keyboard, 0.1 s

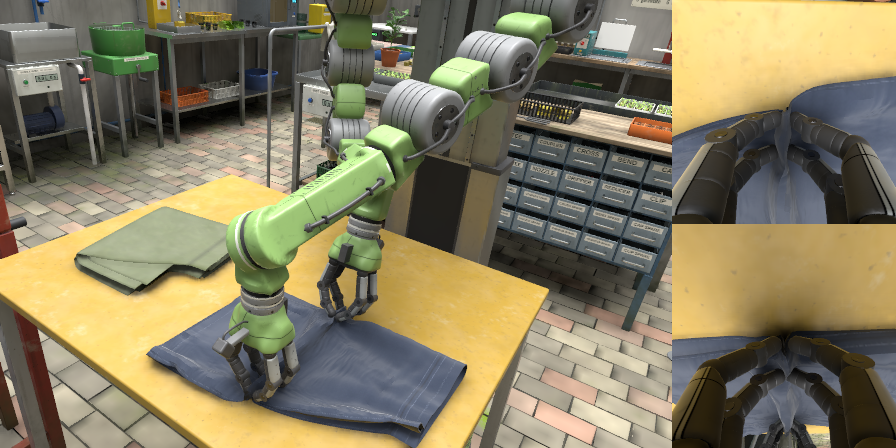R 50 565 757, -18 95 -26, 83 1 -56, 6, tips 18 -9 144, 18 12 143, -18 10 145, -18 -6 145. L -71 575 577, 0 100 0, -83 0 56, 3, tips 18 11 145, 18 -9 146, -18 -11 144, -18 8 145. Base. Camera 593, 3 45 89, 100 -7 0

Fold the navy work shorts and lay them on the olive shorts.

R> z39 thumb -1 -2 0 index 0 2 -1 middle 0 4 -1 ring 0 -5 -1 L> x3
